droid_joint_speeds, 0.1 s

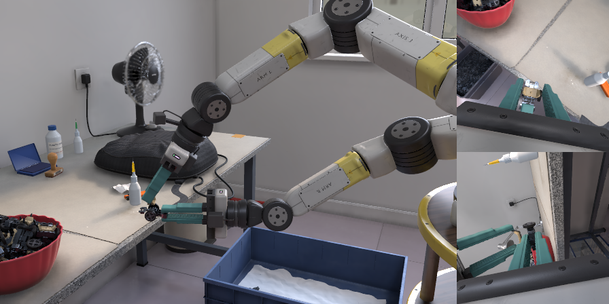R joints -34 111 55 41 120 32 74, 559 628 52, 37 93 0, 0 1 -100, 12. L joints 2 64 -65 92 78 26 153, 572 663 104, 21 52 -83, 93 -37 0, 39. Camera -427 851 507, 89 -34 -29, -36 -93 0

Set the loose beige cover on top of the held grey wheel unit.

[0.00, 0.00, 0.00, 0.00, 0.00, 0.00, 0.00, 0.92, 0.03, 0.04, 0.06, -0.02, 0.05, -0.05, -0.03, 0.68]
